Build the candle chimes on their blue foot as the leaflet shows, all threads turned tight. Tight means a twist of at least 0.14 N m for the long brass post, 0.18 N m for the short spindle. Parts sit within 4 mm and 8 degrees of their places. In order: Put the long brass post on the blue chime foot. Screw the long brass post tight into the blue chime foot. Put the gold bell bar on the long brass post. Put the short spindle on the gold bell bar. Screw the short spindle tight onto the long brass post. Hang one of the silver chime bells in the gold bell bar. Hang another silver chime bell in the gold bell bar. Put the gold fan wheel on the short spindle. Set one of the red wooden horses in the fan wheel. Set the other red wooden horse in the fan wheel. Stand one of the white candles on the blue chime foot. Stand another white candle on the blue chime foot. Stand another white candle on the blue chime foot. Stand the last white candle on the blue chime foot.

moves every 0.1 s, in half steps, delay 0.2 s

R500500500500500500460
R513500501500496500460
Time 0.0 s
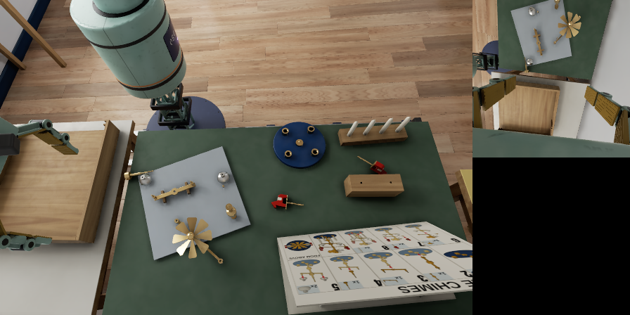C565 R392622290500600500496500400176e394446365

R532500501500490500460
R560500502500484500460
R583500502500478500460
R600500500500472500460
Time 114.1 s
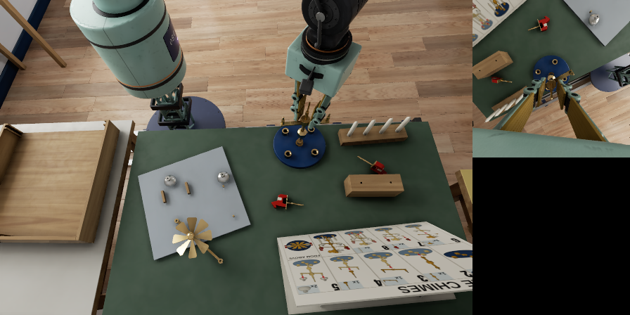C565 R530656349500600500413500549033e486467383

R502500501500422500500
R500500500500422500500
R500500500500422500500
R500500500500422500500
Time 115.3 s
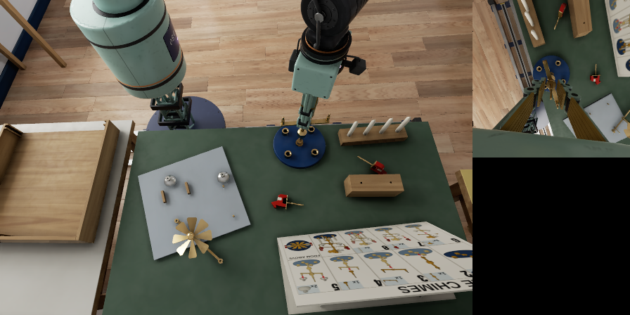C565 R530656349500600500474500404033e486467383

R500500500498422499500
R500500500499422502500
R500500500499422502500
R500500500500422500500
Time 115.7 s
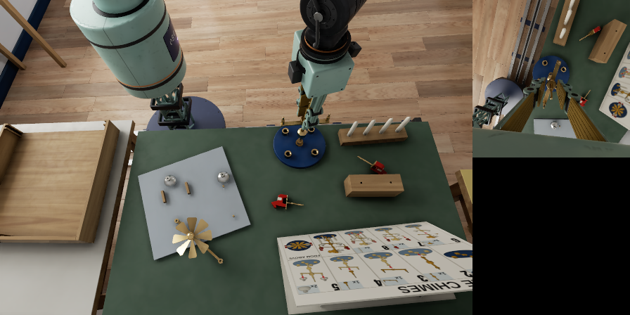C565 R530656349500600500534500406033e486467383

R500500500500422500500
R500500500500422500500
R500500500500422500500
R498500499500422500500
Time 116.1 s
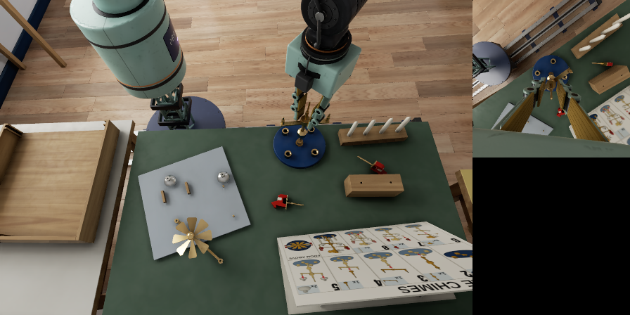C565 R530656349500600500581500442033e486467384

R500500500500422500500
R500500500500422500500
R500500500500422500500
R500500500500420500500
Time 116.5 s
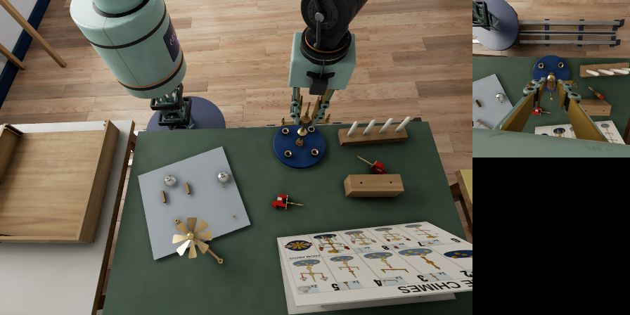C565 R530656349500600500600500498033e486467383

R500500500500436500500
R500500500500468500500
hold
hold
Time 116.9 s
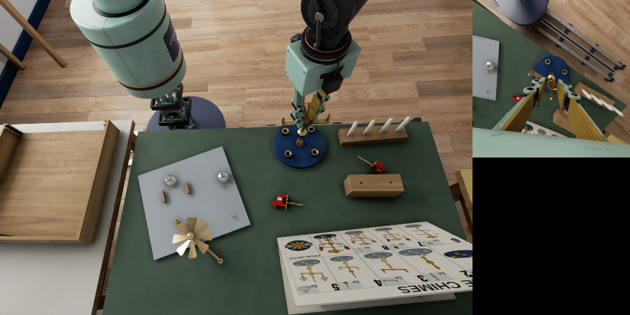C565 R530656349500600500591500542033e486467383

R500500500500502500480
hold
hold
hold
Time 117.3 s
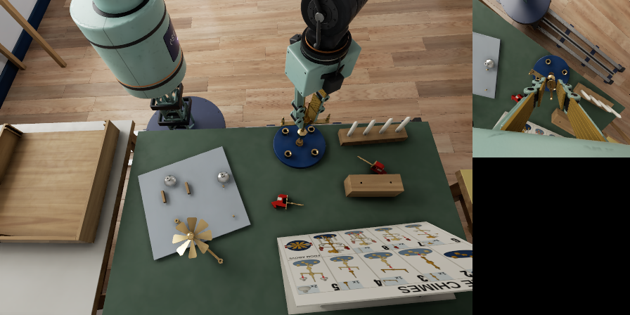C565 R530656349500600500591500542025e486467383

R500500500500516500500
R500500500500548500500
R500500500500570500500
R500500500500578500500
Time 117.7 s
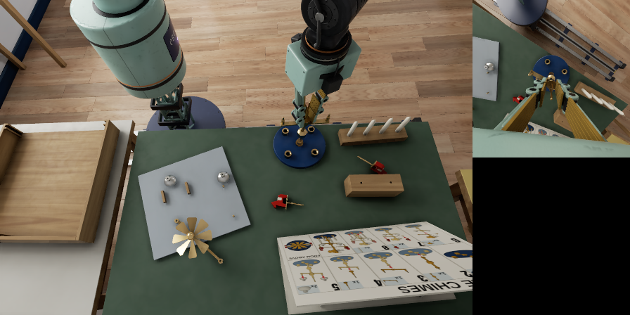C565 R530656349500600500597500526024e486467383

R500500500500578500500
R500500500500578500500
R500498500500580500500
R500498500500580500500
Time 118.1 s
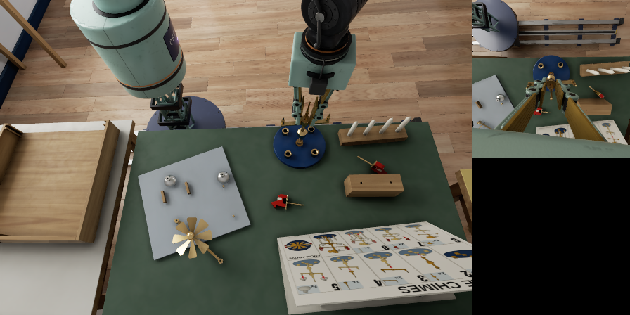C565 R530656349500600500594500467024e486467383

R500498500500578500500
R500498500500578500500
R500498500500578500500
R500498500500580500500
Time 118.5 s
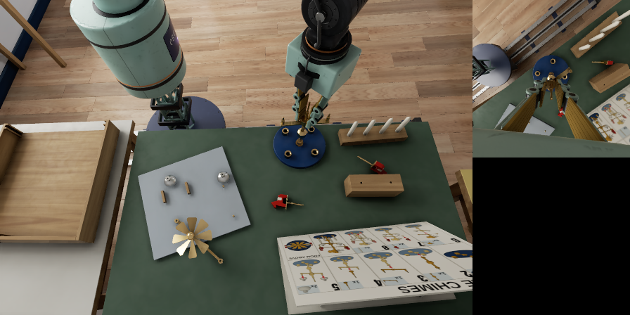C565 R530656349500600500558500419024e486467383

R500498500500580500500
R500498500500578500500
R500500500500568500500
R500502500500550500500
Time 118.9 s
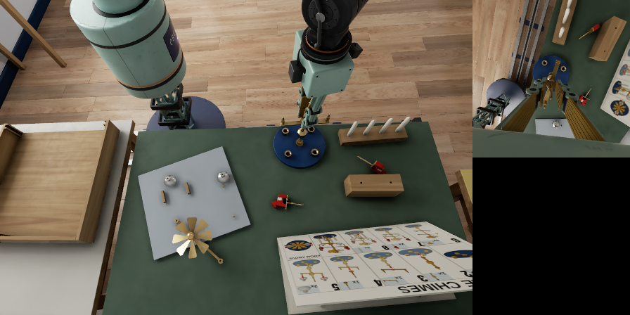C565 R530656349500600500501500400024e486467383

R500504500500538500500
R500506500500536500500
R500506500500538500500
R500506500500538500500
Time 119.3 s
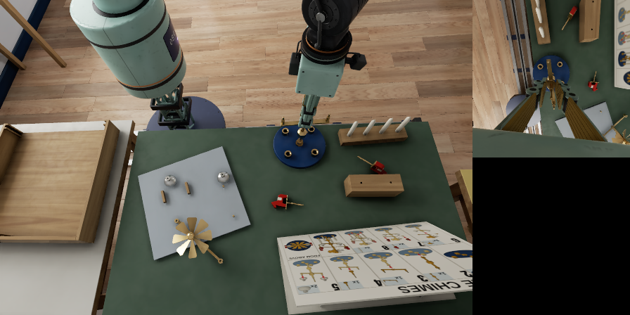C565 R530656349500600500468500405024e486467383

R500506500500536500500
R500506500500536500500
R500506500500538500500
R500504500500538500500
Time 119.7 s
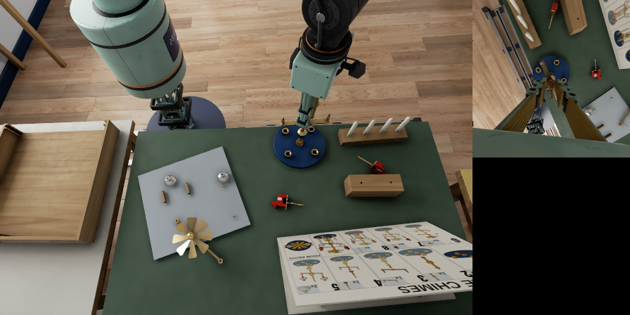C565 R530656349500600500444500417025e486467383

R500504500500528500500
hold
hold
R500504500500502500500
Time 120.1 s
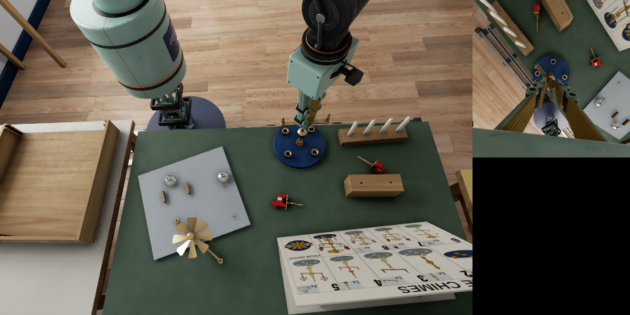C565 R530656349500600500429500430025e486468383

R500504500500510500500
R500504500500520500500
R500504500500524500500
R500502500500522500500
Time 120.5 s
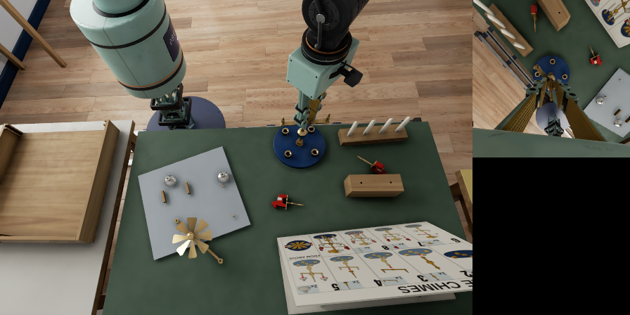C565 R530656349500600500423500436025e487468383

R500502500500512500500
hold
hold
R499502502500510500500
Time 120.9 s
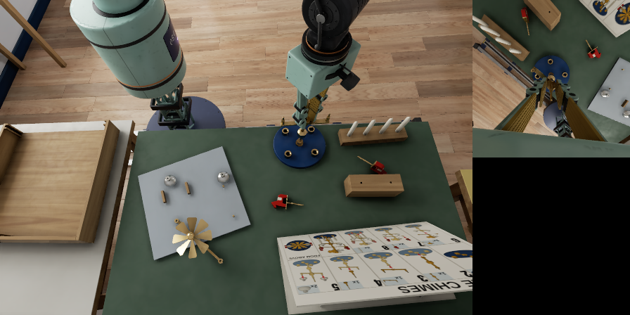C565 R530656349500600500417500444024e487468383

R499502502500520500500
R500502500500524500500
R500502500500522500500
R500502500500514500500
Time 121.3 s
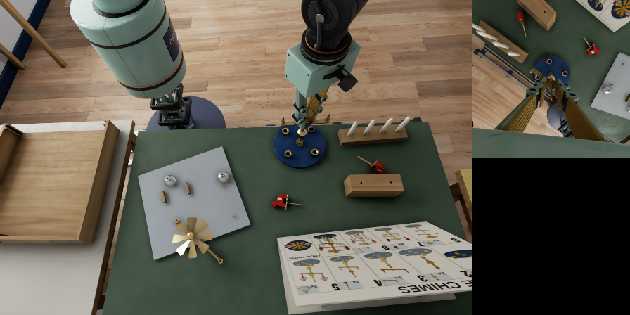C565 R530656349500600500411500454024e487468383

hold
hold
R500502500500502500512
hold
hold
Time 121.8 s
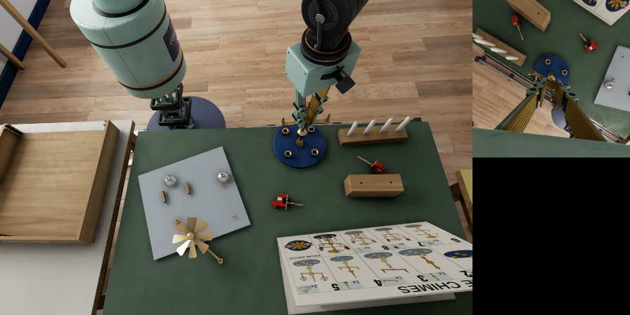C565 R530656349500600500409500459024e487468383

hold
hold
hold
hold
hold
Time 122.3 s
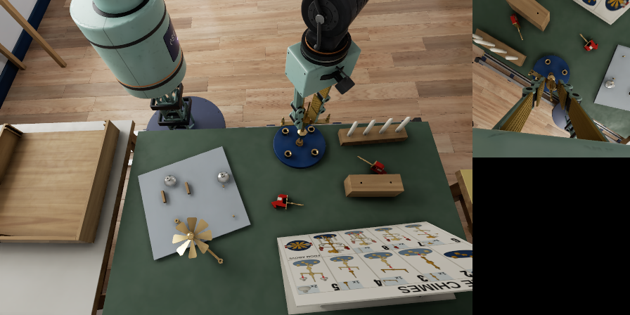C565 R530657349500600500409500460036e487468383

hold
R500502500
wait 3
R500480500
R501458498
R502438489
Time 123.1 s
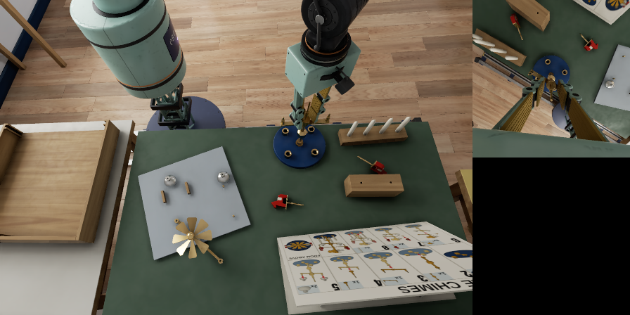C565 R530656349500600500409500460036e486467384

R507436474502500501490
R507454458
R510478445503500502500
R508494432505498503500
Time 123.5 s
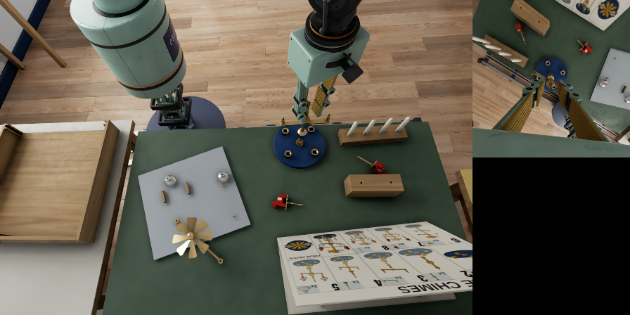C565 R531643345500600500409500460029e480461386

R499500422
R478502414503498502500
R456502410503498502500
R438500418504498500500
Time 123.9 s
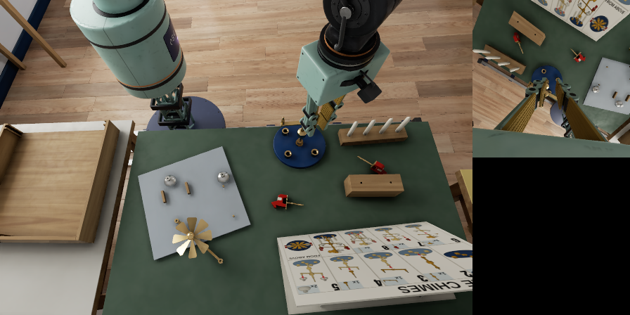C565 R531642329498600503409500459026e478466375

R428502430503498502500
R428500445501498503500
R433500457501500503500
R435500468501500503500
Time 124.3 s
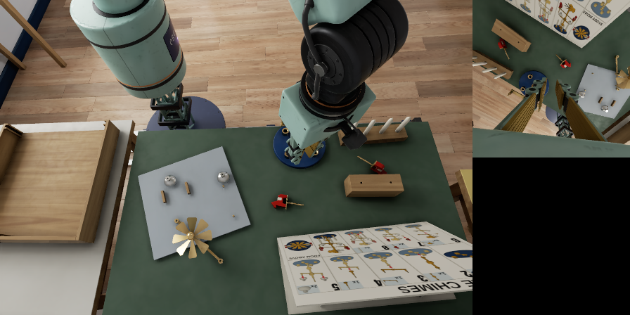C565 R518642312497600508410501457026e470469364

R435504472501498503500
R426514476502498504500
R412522479504498505500
R409538491504498505500
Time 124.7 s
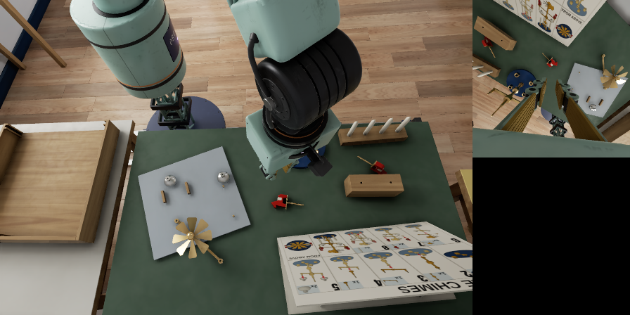C565 R503643305496599510410501456026e462469358

R412554510504498505500
R423566526504498505500
R434574539506498506500
R446576549506498506500
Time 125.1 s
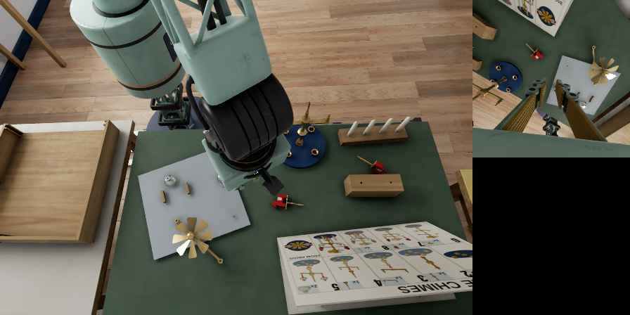C565 R484652305494599514411501455026e455472350

R454576552504498505500
R460572546502498504500
R468566537502498504500
R482552522
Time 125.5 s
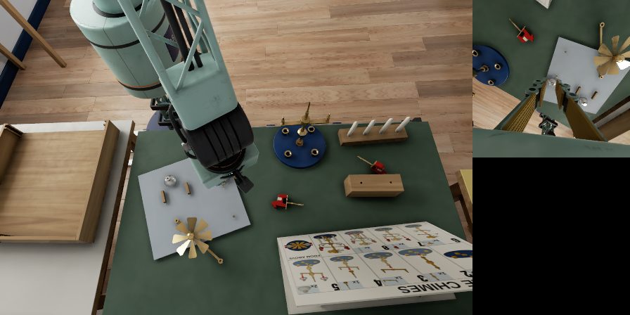C565 R472669315492598517411501454026e456480343

R493536512
R500516504
hold
R500500500
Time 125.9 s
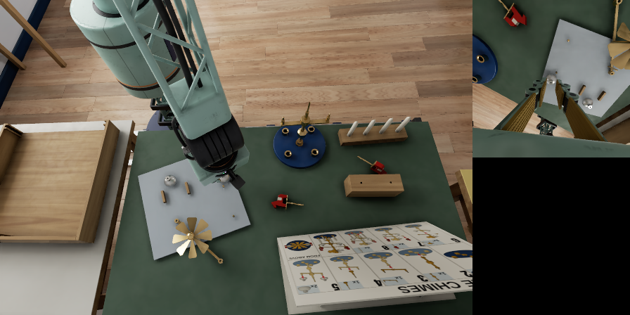C565 R469679320490598518412500453026e458485339

hold
R500502500
R499510502
R498520503
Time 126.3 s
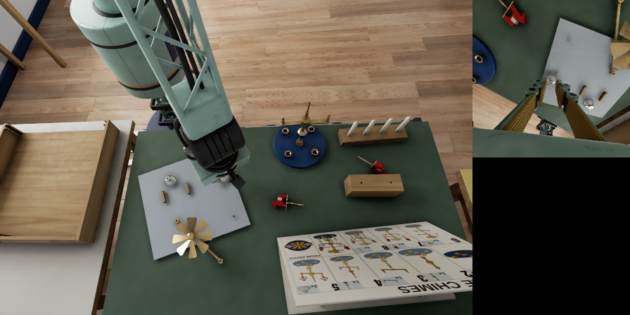C565 R469679320490598518412500453026e458486339

R498528503
R498526503
R498522503
R497518505
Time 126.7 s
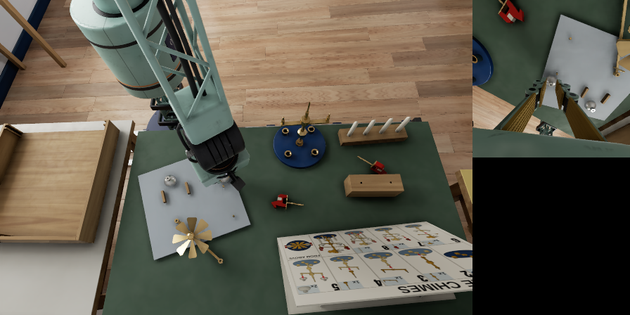C565 R468685320490598518412500453026e460490337

R498512503
hold
hold
R500498500500500500474
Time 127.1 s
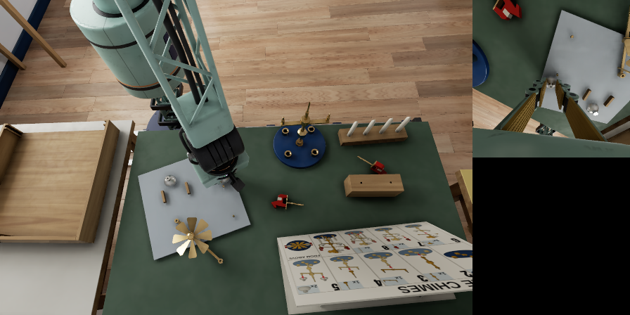C565 R468687321490598518412500453026e460492335

hold
hold
hold
hold
hold
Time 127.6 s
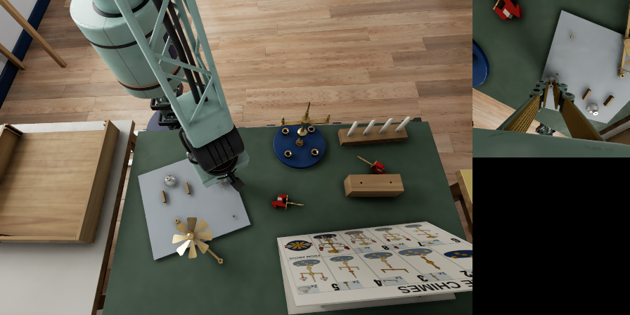C565 R468687321490598518412500453012e460491335

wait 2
R500482500
R502460501
R510440506
R522432511
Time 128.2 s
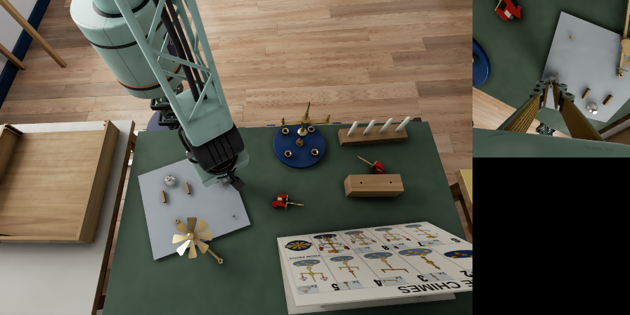C565 R468683321490598518412500453012e459488338

R542430523502498501500
R560436532
R572442539502498501500
R575444541
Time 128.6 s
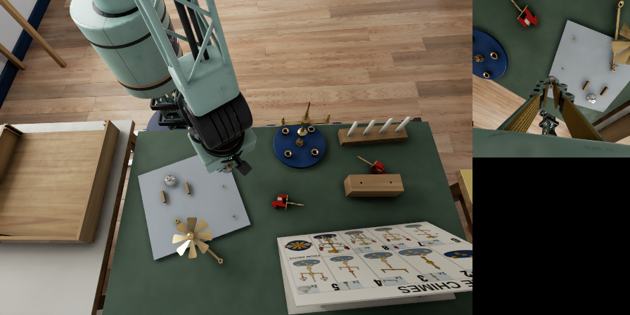C565 R477668326490598517412499453012e461476350

R575444541503498499500
R575446541
R575446541504498498500
R578446541
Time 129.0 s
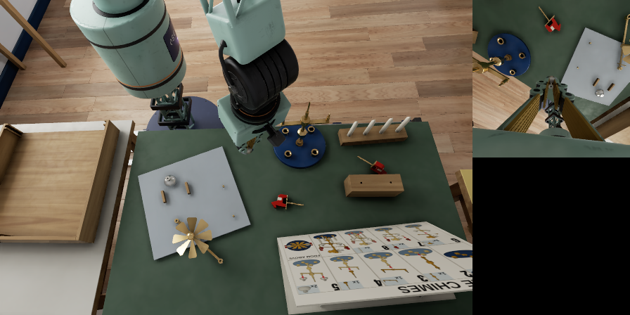C565 R493656335489598516413498451012e468468364

R575446541
R572450539504498498500
R562466533
R547488526
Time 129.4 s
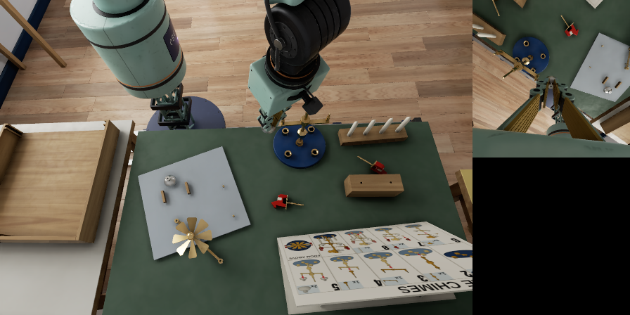C565 R509644343489598517414499450012e473462376

R528512515
R510522504
R501520498501500498500
hold
